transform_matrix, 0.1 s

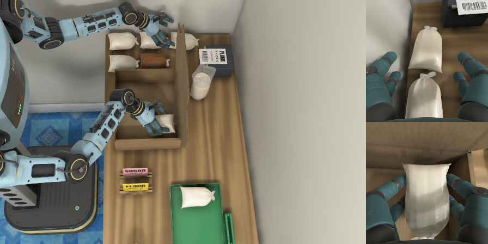R 544 55 81, 65 -11 -76, 1 -99 15, 53, tips 18 -35 131, 19 35 131, -19 34 131, -19 -33 131. L 586 464 87, 74 6 -67, 1 -100 -9, 93, tips 19 55 131, 19 -54 131, -19 -54 131, -19 54 131. Base. Camera 464 -545 1465, 10 40 -91, 99 -6 9
right matrix: 0.764 0.007 0.645 0.544 0.099 -0.989 -0.107 0.055 0.638 0.146 -0.756 0.081; gripper: 0.053; thumb: 0.018 -0.035 0.131; index: 0.019 0.035 0.131; middle: -0.019 0.034 0.131; ring: -0.019 -0.033 0.131
left matrix: 0.669 0.006 0.743 0.586 -0.062 -0.996 0.064 0.464 0.741 -0.089 -0.666 0.087; gripper: 0.093; thumb: 0.019 0.055 0.131; index: 0.019 -0.054 0.131; middle: -0.019 -0.054 0.131; ring: -0.019 0.054 0.131
base: 0.000 0.000 0.000

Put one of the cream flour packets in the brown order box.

right matrix: 0.765 0.012 0.644 0.547 0.099 -0.990 -0.100 0.051 0.636 0.140 -0.759 0.053; gripper: 0.035; thumb: 0.018 -0.022 0.129; index: 0.019 0.017 0.128; middle: -0.019 0.017 0.128; ring: -0.019 -0.017 0.128
left matrix: 0.669 0.006 0.744 0.586 -0.063 -0.996 0.065 0.464 0.741 -0.090 -0.666 0.087; index: 0.019 -0.055 0.131; middle: -0.019 -0.055 0.131; ring: -0.019 0.055 0.131
